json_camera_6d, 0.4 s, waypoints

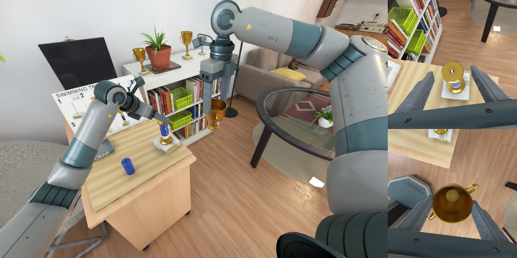R 78 -85 549, 0 75 66, 70 -47 54, 80. L -159 -54 693, 35 20 91, 84 36 -40, 82. Camera 635, 0 -75 -66
{"right": {"position": [0.078, -0.085, 0.549], "rotation": [-0.711, -0.465, 0.528, 0.704, -0.466, 0.537], "gripper": 0.080}, "left": {"position": [-0.159, -0.054, 0.693], "rotation": [0.404, -0.914, 0.042, 0.844, 0.355, -0.401], "gripper": 0.082}}

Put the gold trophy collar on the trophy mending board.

{"right": {"position": [0.078, -0.085, 0.549], "rotation": [-0.710, -0.465, 0.528, 0.704, -0.465, 0.537], "gripper": 0.070}, "left": {"position": [-0.149, -0.047, 0.721], "rotation": [0.405, -0.914, 0.037, 0.845, 0.358, -0.396], "gripper": 0.081}}
